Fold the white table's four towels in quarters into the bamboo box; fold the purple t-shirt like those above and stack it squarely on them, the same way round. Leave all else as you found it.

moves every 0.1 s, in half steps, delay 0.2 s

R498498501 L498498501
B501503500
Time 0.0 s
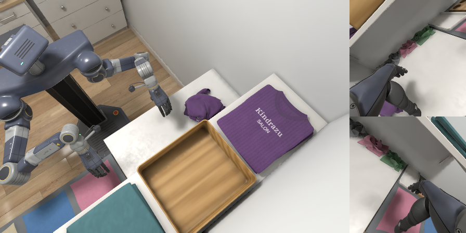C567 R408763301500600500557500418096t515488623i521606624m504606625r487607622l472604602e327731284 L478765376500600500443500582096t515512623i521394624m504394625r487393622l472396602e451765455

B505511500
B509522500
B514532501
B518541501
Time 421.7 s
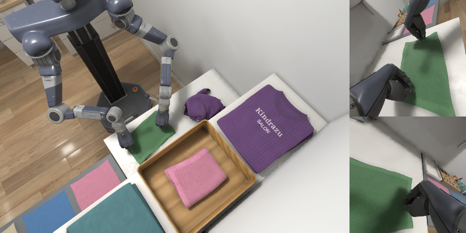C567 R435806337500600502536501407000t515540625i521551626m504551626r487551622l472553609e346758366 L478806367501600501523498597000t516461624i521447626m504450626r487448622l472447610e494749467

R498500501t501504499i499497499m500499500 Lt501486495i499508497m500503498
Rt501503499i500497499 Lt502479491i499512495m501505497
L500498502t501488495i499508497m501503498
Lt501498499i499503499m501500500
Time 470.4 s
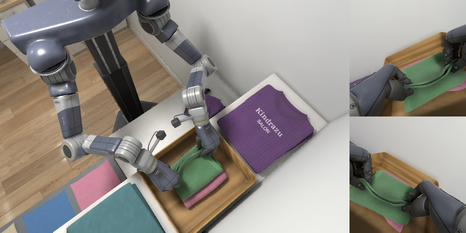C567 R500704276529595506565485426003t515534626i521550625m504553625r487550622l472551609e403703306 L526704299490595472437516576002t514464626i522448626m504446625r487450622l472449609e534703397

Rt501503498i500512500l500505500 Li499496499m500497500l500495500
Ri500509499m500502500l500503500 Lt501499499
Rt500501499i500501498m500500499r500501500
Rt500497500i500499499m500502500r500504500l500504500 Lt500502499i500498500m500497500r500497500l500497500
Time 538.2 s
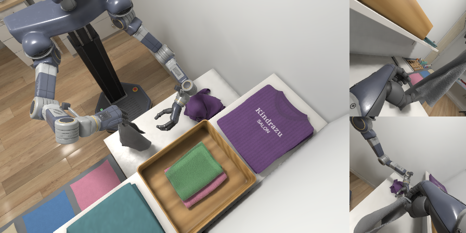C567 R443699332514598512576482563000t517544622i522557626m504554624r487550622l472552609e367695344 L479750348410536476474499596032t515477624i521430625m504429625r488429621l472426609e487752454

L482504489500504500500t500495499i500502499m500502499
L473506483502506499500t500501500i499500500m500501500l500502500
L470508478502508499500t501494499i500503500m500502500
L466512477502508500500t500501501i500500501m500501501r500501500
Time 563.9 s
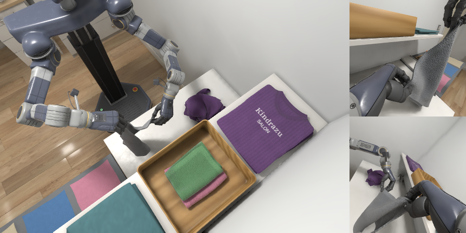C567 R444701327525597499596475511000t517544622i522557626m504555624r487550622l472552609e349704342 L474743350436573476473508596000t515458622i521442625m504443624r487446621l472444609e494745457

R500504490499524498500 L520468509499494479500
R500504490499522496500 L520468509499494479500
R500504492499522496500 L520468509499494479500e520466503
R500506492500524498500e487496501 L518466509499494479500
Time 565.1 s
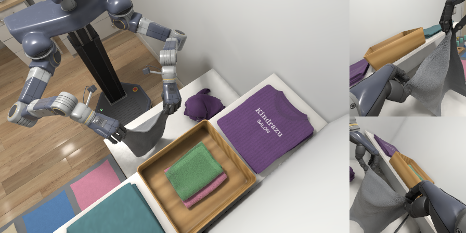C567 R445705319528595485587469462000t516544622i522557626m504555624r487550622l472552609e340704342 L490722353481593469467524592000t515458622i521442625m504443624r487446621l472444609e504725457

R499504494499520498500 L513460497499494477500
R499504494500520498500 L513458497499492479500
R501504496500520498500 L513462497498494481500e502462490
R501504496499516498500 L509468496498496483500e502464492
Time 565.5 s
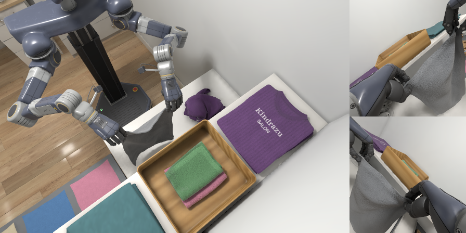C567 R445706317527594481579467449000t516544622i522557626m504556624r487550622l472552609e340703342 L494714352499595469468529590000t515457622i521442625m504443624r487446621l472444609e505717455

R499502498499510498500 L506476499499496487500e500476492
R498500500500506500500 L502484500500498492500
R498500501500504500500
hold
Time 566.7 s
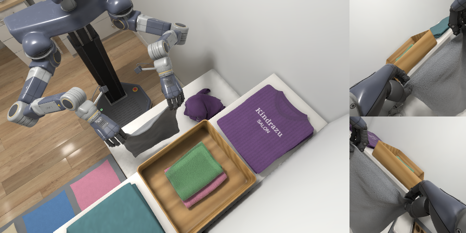C567 R446708316526594478572466440000t516544622i522557626m504556625r487550622l472552609e341703342 L496708351512594469468533589000t515457622i521442625m504443624r487446621l472444609e506709453

hold
hold
hold
hold
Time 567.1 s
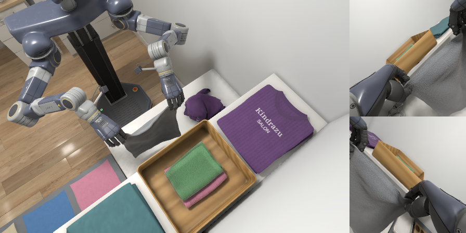C567 R446708316526594478572466440000t516544622i522557626m504556625r487550622l472552609e341703342 L496708351512594469468533589000t515457622i521442625m504443624r487446621l472444609e506709453

hold
hold
R498504501 L500504502
R498512501502500500500 L500512502
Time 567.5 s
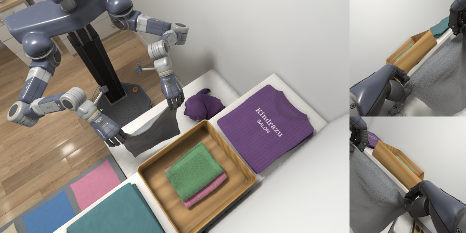C567 R446708316526594478572466440000t516544622i522557626m504556625r487550622l472552609e341703342 L496708351512594469468533589000t515457622i521442625m504443624r487446621l472444609e506709453

R496524501 L501524504
R496534501501500502500e496512501 L501534506501500502500
R495542503503500505500 L498542508503498503500
R495544505 L496546509
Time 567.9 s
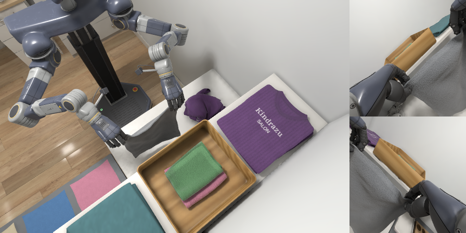C567 R445712315526594479572467439000t516544622i522557626m504556625r487550622l472552609e341705342 L497712351511594469468533589000t515457622i521442625m504443624r487446621l472444609e506711454

R492544508503500503500 L493544513504500501500
R488540514505500505500 L490540516506502501500
R487538521505500505500 L487538521506502501500e501516515
R483536527503500505500 L483536527506500501500
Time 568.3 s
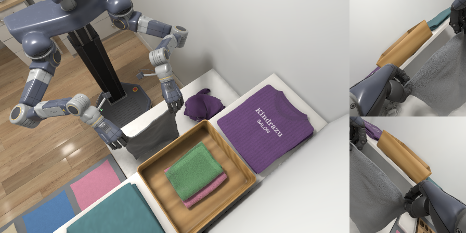C567 R443723317522596482574471439000t516544622i522557626m504556625r487550622l472552609e339710343 L495723353510596472468529590000t515457622i521442625m504443624r487446621l472444609e506719457

R478534532503500505500e484512504 L478534532506500501500
R475534535503500505500e480512505 L475534535506500501500
R474532537505500503500e482512506 L474534537505502503500
R473532541505498505500 L474532539505502503500
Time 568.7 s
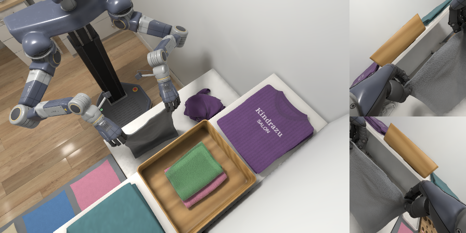C567 R439731323519597484574475438000t516544622i522557626m504556624r487550622l472552609e334714344 L491731360509597476467525591000t515457622i521442625m504443624r487446621l472444609e506723462

R473532541503498505500 L472532538508500502500
R473532541503500505500 L474532539506500501500
R474532539505500505500 L474534537506502501500
R476534537505498505500 L475534535506502501500e497516522
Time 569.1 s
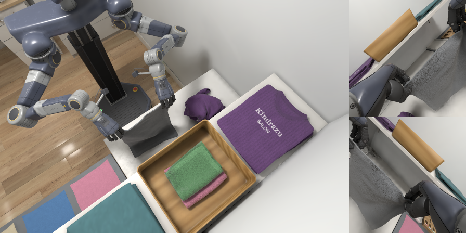C567 R433739332516598487576480438000t516544622i522557626m504556624r487550622l472552609e330717345 L485739368507598480468521592000t515457622i521442625m504443624r487446621l472444609e505728467

R477536534505498505500 L477534534508502502500e497512520
R478534530505498505500 L480536532508502502500e496516517
R480536530505498505500 L478536530508502502500e496518517
R480536532504496507500 L478536530507502504500
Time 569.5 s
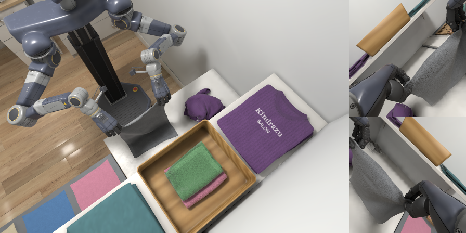C567 R428747339512599491577485438000t516544622i522557626m504556624r487550622l472552609e326722347 L480747376505599485469516594000t515458622i521442625m504443624r487446621l472444609e504732471

R478536532504496507500 L478536530508504502500
R480536530504496507500e486510507 L480536530508504502500
R480536530505498505500 L480536530508504502500m500504499
R480536530505498505500 L480538530508502502500
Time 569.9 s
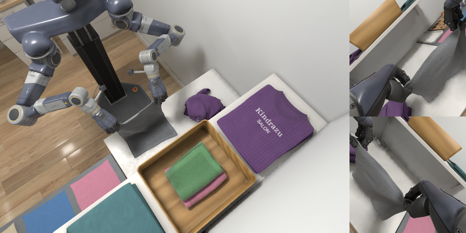C567 R423755346507600494580491440000t516544622i522556626m504555624r487550622l472552609e323725350 L475755382503600491471510595000t515458622i521442625m504443624r487446621l472444609e502737476

R480536530504496507500 L478536530508502502500
R480536530504496507500 L480536530508504502500l500501500
R481532528505498505500 L481534526508504502500m500504498e493510519
R484528523505498505500 L484528523506502501500e494506515
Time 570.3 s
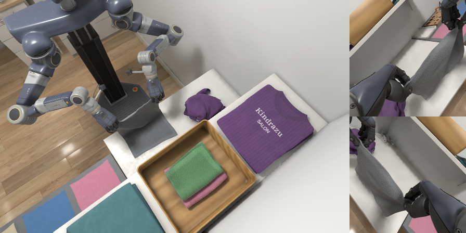C567 R419762352503600497581496441000t516544622i522556626m504555624r487550622l472552609e321728351 L471763388501600496472505596000t515458622i521442625m504443624r487446621l472444609e500740479

R490520516 L488518516r500501500
R493512511 L493510511502500500500
L497504505
hold
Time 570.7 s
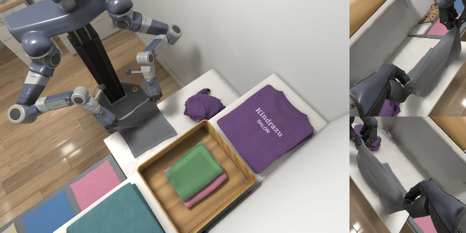C567 R416768356500600500582500442000t516544622i522556626m504555624r487550622l472552609e319731354 L468768392500600499474501596000t515458622i521442625m504443624r487446621l472445609e498742483

hold
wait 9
R500500500 L500500502
R500502498501500502500 L502502499
R504506493 L506506491502500500500
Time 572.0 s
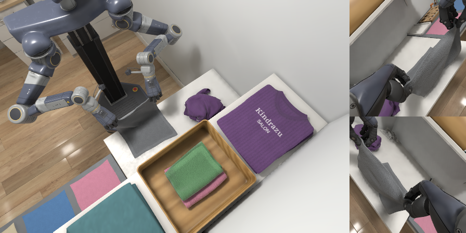C567 R416768356500600500582500442000t516544622i522556626m504555624r487550622l472552609e318731354 L468769392500600500474500596000t515458622i521442625m504443624r487447621l472445609e498743483

R512510484503502503500 L511510482505498503500
R516516477505502505500 L517514473507498504500
R519520472504504507500e529492484 L523520466510498502500
R522522468504504507500e533492483 L526524463510496502500
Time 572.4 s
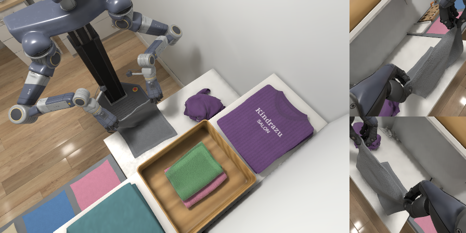C567 R418770353498600502581503442000t516544622i522556626m504555624r487550622l472552609e322731352 L470771389499600502473497596000t515458622i521442625m504443624r487447621l472445609e499742479

R524526469506504508500e534498486 L526526463510496502500
R522526468506504508500e536500488 L526526463510496502500
R520526470506504508500e533500490 L525526465510496502500
R520528470506504508500e537500491 L525528465510496502500
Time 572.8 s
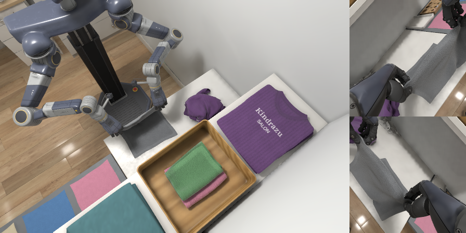C567 R423776346491599507579511440000t516544622i522556626m504555624r487550622l472552609e329730349 L476776381496599510471489595000t515458622i521442625m504443624r487447621l472445609e500740471

R522530470506504508500 L525528465510496502500
R522530470504504507500 L523530466510496502500
R519532472504504507500 L523532466508494502500
R519532472506504508500 L522532468508496502500
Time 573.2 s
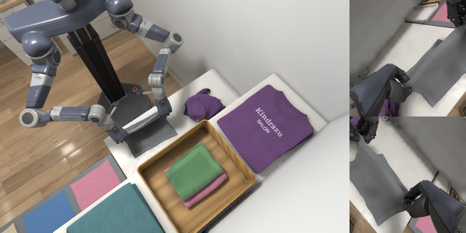C567 R428783340485598513576519438000t516544622i522556626m504555624r487550622l472552609e337730348 L482783373493598519468480593000t515458622i521442625m504443624r487447621l472445609e499739462

R519534474506504508500 L522532468507496504500
R519536474506504508500 L522534468507496504500e490490456
R517536473506504508500 L522536470510496502500
R517536473504506507500 L522536470510496502500
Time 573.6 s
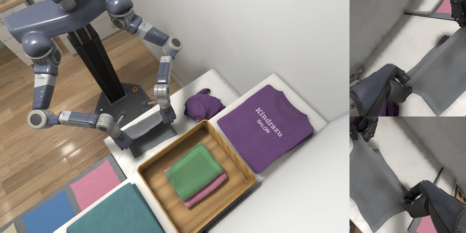C567 R433791333480596518573527437000t516544622i522556626m504555624r487550622l472552609e346732347 L487791366489596525466473590000t515458622i521442625m504443624r487447621l472445609e497738453

R516538475505506505500 L519538472508496502500
R516538475507504506500e547502503 L519538474508494502500
R516540477506504508500e548500506 L519540474507494504500
R515540479504506507500e551504509 L518540476507496504500
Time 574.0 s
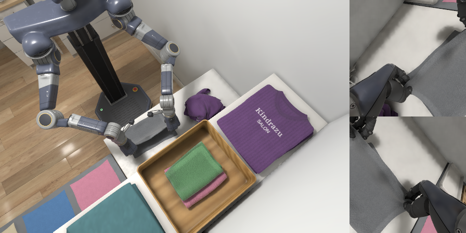C567 R436798328476594523569534436000t516544622i522556626m504555624r487550622l472552609e353733348 L491798360487594531464466587000t515458622i521442625m504443624r487447621l472445609e494737446

R513536482505506505500 L515536479508496502500
R508532485503504503500 L513532482506494501500
R504522491501502502500 L507522489
R503512495501502502500 L503512497502498500500
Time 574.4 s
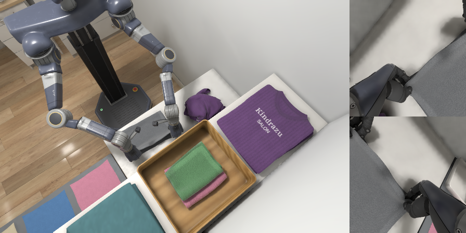C567 R440807323471591529565541435000t516544622i522556626m504555624r487550622l472552609e363733349 L495807354483591537462459583000t515458622i521442625m504443624r487447621l472445609e488736435

L502506500
R500500502
hold
hold
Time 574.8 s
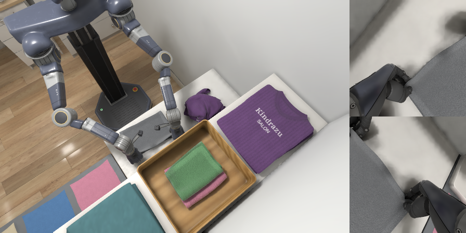C567 R441811322470590531563543435000t516544622i522556626m504555624r487550622l472552609e368734351 L497811352481590538461457582000t515458622i521442625m504443624r487447621l472445609e484736430

R498498501
hold
hold
L501498504
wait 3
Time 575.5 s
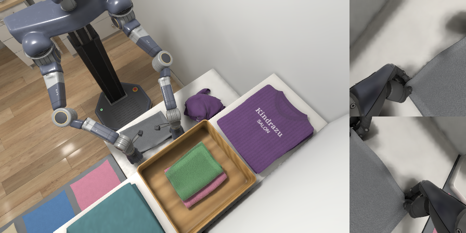C567 R441811322470591531563542435000t516544622i522556626m504555624r487550622l472552609e367734351 L497811352481590538461457582000t515458622i521442625m504443624r487447621l472445609e484736430

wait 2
Rt501511496i499489496m501497499r500501500l500502500
Rt500501499i499496498m501500500r500505500l500505500 L500496502
R500498500t499492502i499502500m500504501r500508500l500507500 Lt502489496i500507498m500503499r500499500l500499500
Rt499491502m500503501r500507500l500507500 L500496500t501500500i500502499m500499500r500495500l500495500
R500496500t499487502i499507500m499507501r500509500l500508500 Lt500509502i500496501m500495501r500491500l500493500
R500496500t500495501i500503500m500502500r500503500l500504500 L498496500t500509502i500497501m500496501r500493500l500493500
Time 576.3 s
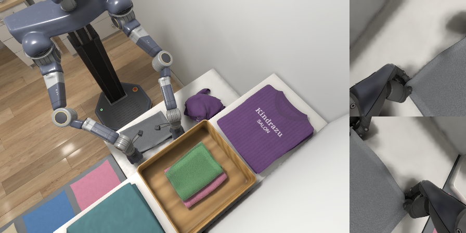C567 R441811321470590531563543435003t515540623i521557625m504558625r487556622l472558609e368734351 L497811352481590538461457582000t515458622i521442625m504443624r487446621l472444609e484735430

R500496500t500493500i500506500m500506500r500507500l500507500 L500496500t500514502i500491501m500492501r500492500l500492500
R500496500t500499500i500501500m500501500r500502500l500502500 L500496500t500506501i500497500m500497500r500498500l500497500
R500496500t500494500i500506500m500506500r500507500l500507500 L500496500t500507500i500494500m500494500r500494500l500493500
R500496500t500499500i500502500m500502500r500502500l500502500 L500496500t500501500i500499500m500499500r500498500l500498500
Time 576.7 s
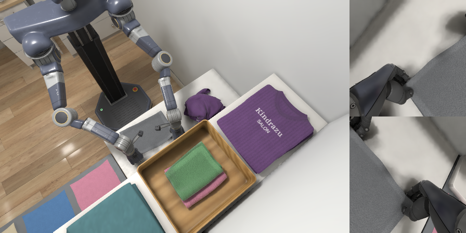C567 R441810321470591531563543435018t515530624i521563626m504563625r487563622l472566609e368734351 L497810352481590538461457582018t515470624i521436626m504436625r487436621l472435609e483735429

R500496498t500493500i500507500m500507500r500507500l500507500 L500496500t500506500i500494500m500494500r500493500l500493500
R502496499t500499500i500501500m500501500r500501500l500501500 L500494500t500502500i500498500m500498500r500498500l500498500
R502496499t500493500i500507500m500507500r500507500l500507500 L500494500t500507500i500493500m500493500r500493500l500493500
R500494498t500499500i500501500m500501500r500501500l500501500 L502494499t500502500i500498500m500498500r500498500l500498500
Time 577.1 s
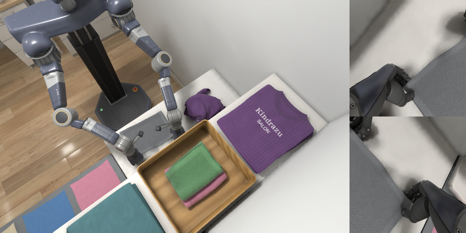C567 R442810320470590531563543435028t515526625i521568626m504568626r487569622l472571609e369734351 L498810351481590538461457582027t515474624i521432626m504432625r487431621l472429609e483734428

R500494498t500492500i500508500m500508500r500507500l500507500 L502494499t500507500i500493500m500493500r500493500l500493500
R500494498t500498500i500501500m500501500r500501500l500501500 L500494500t500502500i500499500m500498500r500498500l500499500
R502494499t500493500i500507500m500507500r500507500l500507500 L500496500t500507500i500494500m500494500r500494500l500494500
Rt501499500i500501500m500501500r500501500l501501500 L500494500t500502500i500499500m500499500r500499500l500499500
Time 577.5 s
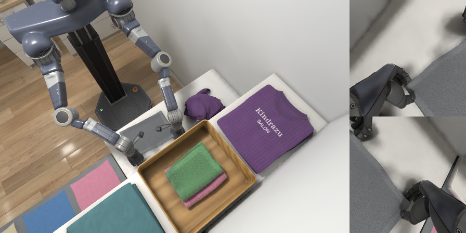C567 R442809319470590531563543435039t514520625i521574626m504574626r487574622l472576609e370733351 L498809350481590538461457582039t515480624i521426626m504426625r487425621l472423609e482734427

R500496500t501493500i500506500m500506500r500506500l501506500 L500494500t500506500i500494500m500494500r500494500l500494500
R500496498t500499500i500501500m500501500r500501500l500501500 L500494498t500502500i500498500m500498500r500498500l500499500
R501494496t500494500i500506500m500506500r500506500l500505500 L500494498t500506500i500494500m500494500r500494500l501495500
R500494498t500499500i500501500m500501500r500501500l500501500 L500496500t500502500i500498500m500499500r500499500l500498500
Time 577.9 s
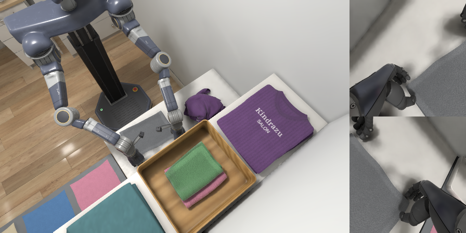C567 R443808319470590531563543435048t515516625i521578626m504578626r487579622l473581609e371733351 L499808349481590538461457582048t515485624i521422626m504421625r487421621l472419610e481733426

R502496499t500494500i500506500m500506500r500506500l500505500 L502496500t500506500i500494500m500495500r500495500l500494500
R502496499t500495500l500504500 L502496500m500496500r500496500l500497500
L500496502l500497500
hold
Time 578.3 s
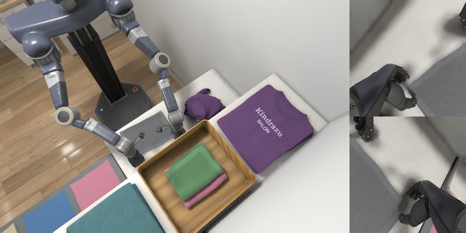C567 R443808318470590531563543435054t515513625i521581626m504582626r487582622l472584609e372732351 L500808348481590538461457582055t515488624i521418626m504418625r487418621l472415610e481732425

hold
Ll500499499
Ll500498499
Ll500500499
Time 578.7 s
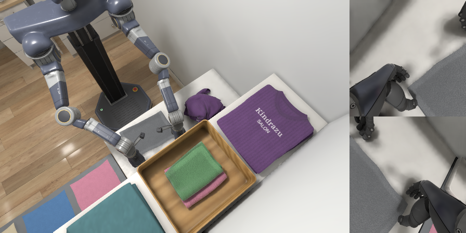C567 R444807317470591531563543435062t515508625i521585626m504585626r487586622l472588609e372732351 L500808348481590538461457582062t515492624i521415626m504415625r487414621l472412610e480732424

Ll500501500
L497498505
hold
hold
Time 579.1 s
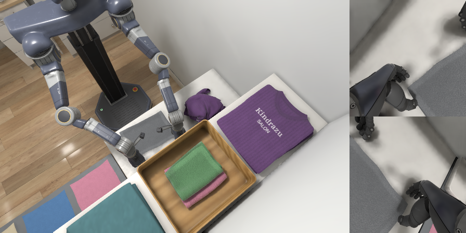C567 R444808317470591531563543435062t515508625i521585626m504585626r487586622l472588609e372732351 L500808348481591538461457582062t515492624i521415626m504415625r487414621l472412609e481732425

R497492503499498498500t500502500i500498500m500498500r500498500l500499500 L497492505499498498500t500498500i500502500m500502500r500502500l500502500
R497484505497496497500t500505500i500499500r500494500l500495500 L497482505497498497500t500495500m500501500r500506500l500506500
R494472509495492495500t500503500i500498500m500497500r500497500l500498500 L496470509493494496500t500497500i500502500m500503500r500503500l500504500
R491462512494488492500t500508500i500492500m500491500r500492500l500493500 L493464513491492496500t500492500i500508500m500509500r500508500l500505500
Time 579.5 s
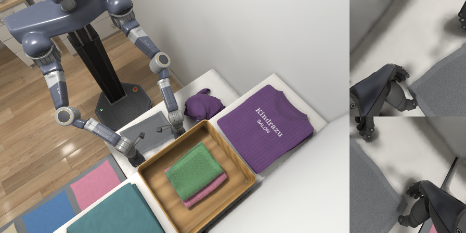C567 R444807318471591530564541435060t515509625i521584626m504584626r487585622l473587610e370732351 L499807348482591537460458582060t515491624i521415626m504416625r487415621l472414609e483732427

R490468516492486490500t500509500i500489500m500489500r500495500l500491500e458494488 L491470518489490493500t500498500i500501500m500501500r500503500e534502539
R489480520492482490500t500504499i500499499m500499499l500495500 L487480519489490493500t501491499i499504499m500501499r500504500l500504500
R489492520492480490500t500501500i500497500m500497500r500497500 L485492521489490493500t500495500i500505500m500505500r500505500l500506500
R490498522494480490500t500507500i500494500m500494500r500494500l500494500 L485498521491488494500t500489500i500512500m500512500r500509500l500509500
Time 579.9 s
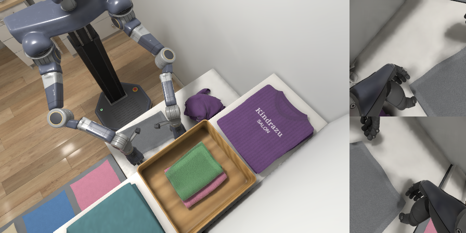C567 R442800320474594522573534440042t515518625i521575626m504575626r487577622l473577610e360731348 L498800351484594529453466582050t515485624i521420626m504420625r487422622l472420609e491734437

R490500524494480490500t500510500i500488500m500489500l500491500 L485500521491490494500t500491500i500512500m500511500r500510500l500506500
R491500527495480488500t500506499i500497499m500498499r500494500l500494500 L480500522491490494500t500499500i500501500m500501500r500504500l500504500
R493500529495480488500t500502500i500497500m500497500 L480500524489490493500t500492498i500504499m500502499r500504500l500505500
R493500529495482488500t500507500i500494500m500495500r500491500l500495500 L479500526489490493500t500495500i500505500m500507500r500505500l500508500e509512529
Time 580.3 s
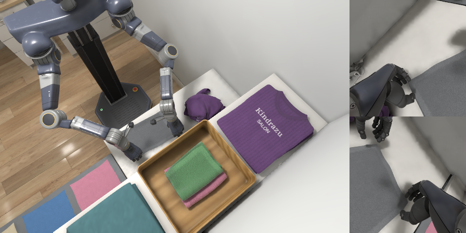C567 R440800324479597513583525451028t515525624i521568625m504568625r487571622l472570610e352735349 L495800355487597521445475580028t515474624i521432625m504431625r487432622l472428609e493738445

R493500529496482491500t500505500m500494500r500496500l500497500 L480500524491490494500t500491500i500511500m500512500l500505500
R493500529494480490500t500506499i500497499m500498499r500495499l500495499 L478502523491490494500t500499501i500504500m500504500r500505500l500505500
R492502531495480488500t500501500i500497500m500497500r500496499l500496499e471510507 L478502523491490494500t500498501i500505500m500505500r500505500l500505500
R490504531495480488500t500502500i500496500m500496500r500494500l500494500 L477502525492490492500t500498500i500505500m500505500r500505500l500505500
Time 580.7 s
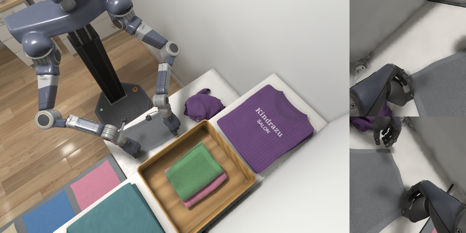C567 R439800330486599507592516463018t515530624i521563625m504564625r487564622l472567610e344738350 L490800359491599513437484576015t515468624i521438626m504438625r487437622l472435609e495741452

R491508529497480489500t500502500 L477508525492490492500t500496500m500504500r500505500l501505500
R491516529497480489500t500503500i500495500m500495500r500495500l500495500 L480516524491490494500t500495500i500506500m500505500r500505500l501505500
R491522527497482489500t500503500i500496500m500495500r500494500l500494500 L481522520491492494500t500496500i500505500m500505500r500505500l500505500
R492524525498486491500t500503500i500495500m500495500r500494500l500495500 L483524519494494492500t500495500i500506500m500505500r500505500l500505500
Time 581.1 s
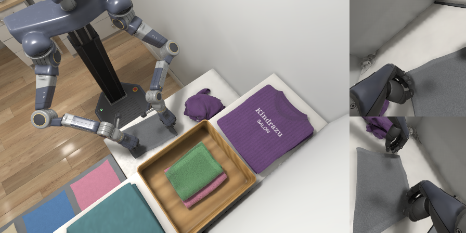C567 R438802336494600502597506478012t515533624i521559625m504560625r487558622l472560609e338742353 L486802364496600505431493572007t515465624i521443626m504442625r487443622l472441609e493746457

R494518517499490494500t500504500i500495500m500495500r500495500l500495500 L486520513495494495500t500495500m500505500r500504500
R495512511i500495500m500495500 L492512508497496497500t500495500
R499508506500498500500t500504500i500496500m500496500 L497508505t500495498i500504498m500502499
R500506502t500504500 L499506504t501490497i499506498m500503499
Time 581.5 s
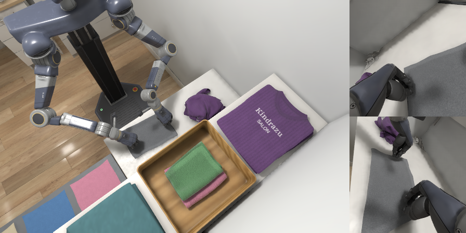C567 R436807340500600500599500487002t515537624i521553626m504554625r487551622l472554609e334745356 L483807367500600500427500568000t515460625i521448626m504448625r487448622l473447609e491750460

R500506502t500504500 L500508502t501490496i499506497
R500510502t500502500i500498499 L500510502t500496499i499503499m500501500
R500514502t500507498i499495498m500498499 L500514502e501498496
R500516502t501514494i499491496m500496498 L500516502
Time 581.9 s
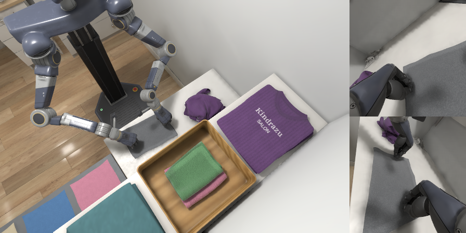C567 R436809341500600500599500488000t515540624i521552626m504551625r487551622l472553609e335746357 L482809367500600500427500568000t515457624i521449626m504451625r487449622l473447609e490751460

R500514502t501506498i499496499m500498500 L500514500
R500512502t501502499i500497499m501500500 L498512501t501497499
R498508501 L500508502t501493497i500508497m500501499r500504500l500504500
R498506501t501510497i499492497m500497499r500496500l500496500 L500504502t502485494i499512495m501503498
